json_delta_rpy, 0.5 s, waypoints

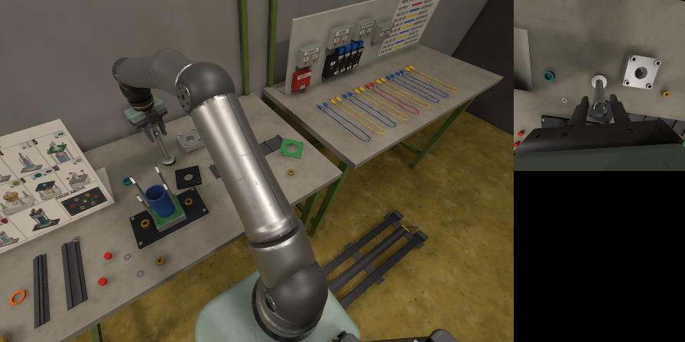R 680 94 146, 0 0 -100, 27 -96 0, 39. Base. Camera -3 110 679, 53 -33 -78, -53 -85 0

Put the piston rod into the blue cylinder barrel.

{"arm": {"position": {"x": -0.1, "y": 0.1, "z": 14.1}, "grip": 0.01}, "base": {"forward": -0.1, "left": 0.2, "turn_left": 0.0}}
